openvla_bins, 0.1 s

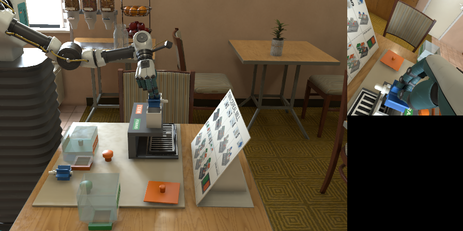R -74 -82 1348, 18 93 32, -1 32 -95, 0, tips 15 41 124, 24 53 125, 5 54 125, -10 43 55, -22 42 51. Base. Camera 1516, 2 -91 -42

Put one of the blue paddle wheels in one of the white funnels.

127 133 130 131 132 129 0 128 128 128 128 128 128 128 128 128 128 128 128 128 128 128 128 128 128
